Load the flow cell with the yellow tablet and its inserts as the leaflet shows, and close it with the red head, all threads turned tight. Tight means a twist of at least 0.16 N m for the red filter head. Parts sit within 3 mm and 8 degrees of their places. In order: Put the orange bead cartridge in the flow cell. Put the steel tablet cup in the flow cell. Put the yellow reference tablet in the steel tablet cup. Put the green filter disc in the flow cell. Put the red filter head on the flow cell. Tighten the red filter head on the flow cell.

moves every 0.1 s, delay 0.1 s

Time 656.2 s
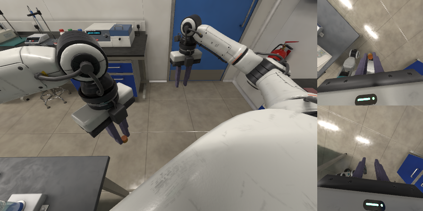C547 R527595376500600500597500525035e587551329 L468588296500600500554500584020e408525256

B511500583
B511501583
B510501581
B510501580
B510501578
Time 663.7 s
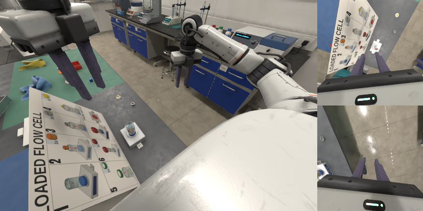C547 R527595376500600500597500525035e585551331 L454552312500600500538500593041e414503252

R498500500 B500500551
R498500500 B500500560
L499500499 B500500566
B500500568
B500500566
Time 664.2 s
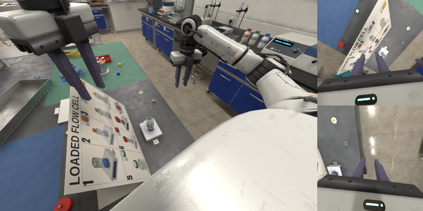C547 R527596376500600500597500525035e586551330 L454552311500600500538500593041e415503253

B500500560
B500500550
B500500538
R501500500 L501500501 B500500523
hold
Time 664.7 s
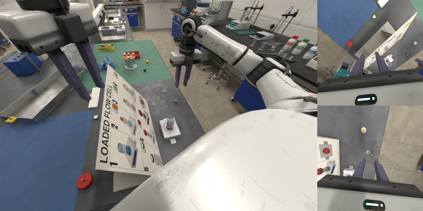C547 R527595376501600500597499525035e585551332 L454552312500600500538500593041e414503251

R502500500
L501500500
hold
hold
R498507502e500499500
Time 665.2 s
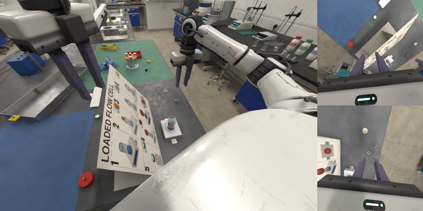C547 R528595376500600500597500525035e584551332 L454552312500600500538500593041e414503251

R496517504e501497500
R495530504e501502499
R496539504e499511498
R498541502
R499535501
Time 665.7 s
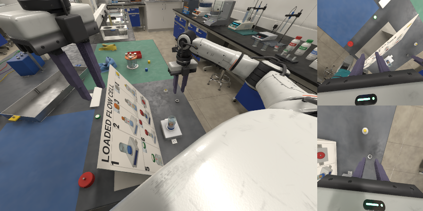C547 R526610378500600499597500525035e583552332 L454552312500600500538500593041e414503251

R500525500
R500516500
hold
R500502500
hold
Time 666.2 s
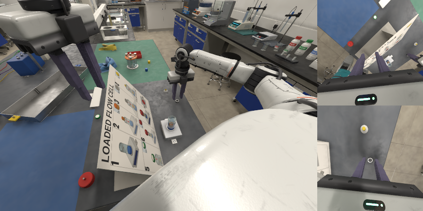C547 R525620378500600500597500525035e584556331 L454552312500600500538500593041e414503251

hold
R500506500
R500513501
R500513501
R500510500
hold
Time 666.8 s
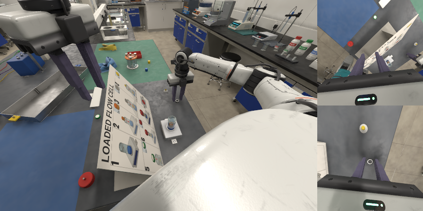C547 R526624378500600500597500525035e583557331 L454552312500600500538500593041e414503251

hold
hold
R500500500500500500483
hold
hold
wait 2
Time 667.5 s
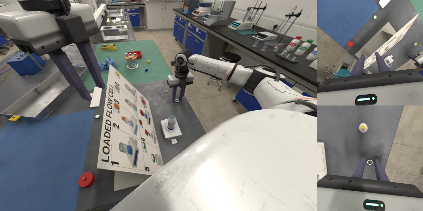C547 R526626378500600500597500525032e583558330 L454552312500600500538500593041e414503251

hold
hold
R500500500500500500497
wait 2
R500490500 L491503498
R500479500 L480506496
R499464498 L465510493
R498453495 L455514491
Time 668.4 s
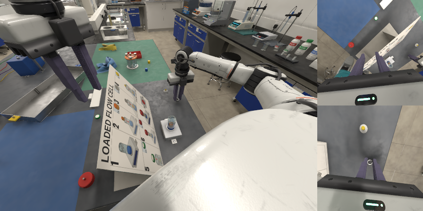C547 R526621378500600500597500525020e584556331 L450553311500600500538500593041e410504249

R496451485500500500500 L449516491
R493456474 L448516490
R490468463 L449516490
R488480454 L449515490
R486491449 L448515490
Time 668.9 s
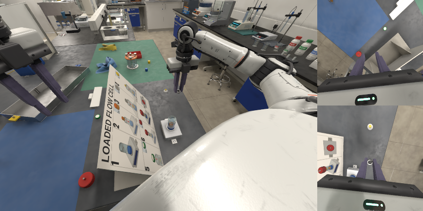C547 R522598367500600501597500525020e586550331 L423562306501600500538500593041e395511238

R486497447 L448516490
R486500447 L448516491
R486502449e495497503 L448516491
R487504455e494497504 L449516490e490507484
R490506464 L449515490
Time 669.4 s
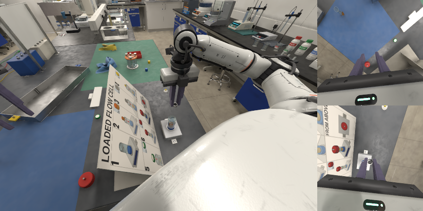C547 R515595339500600501597499525020e586549331 L394570300501600500538500592041e385518227

R493509477 L453514491
R497510489 L460513493
R499506496 L471509495
L482505496
L491502498
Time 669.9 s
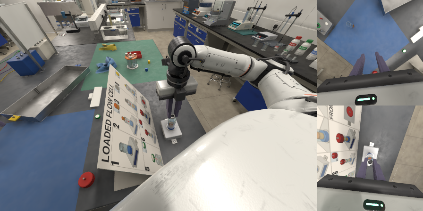C547 R512599328500600500597500525020e584551332 L371577296501600500538500592041e382522222

hold
hold
hold
hold
hold
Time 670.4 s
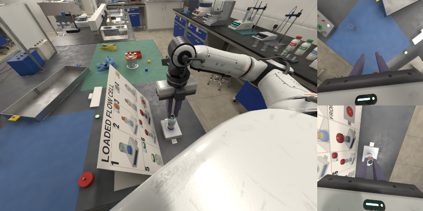C547 R512599328500600500597500525020e584551332 L368578295500600500538500593041e382522222

L501499501
hold
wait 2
R500504500500504500496
R500507499500509500509
R500507499500511500500
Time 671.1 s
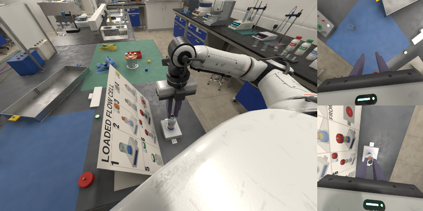C547 R512599328500600500597500523020e585551332 L368578295500600500538500593041e382522222

R500505500500510500500
R500504500500506500500
hold
hold
hold
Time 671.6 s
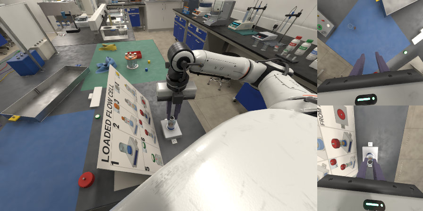C547 R512602328500600500600500509021e585552331 L368578295500600500538500593041e382522222

R501500501500501500500
R501500501500502500500
hold
hold
R499500500500494500500
R499500500500488500500
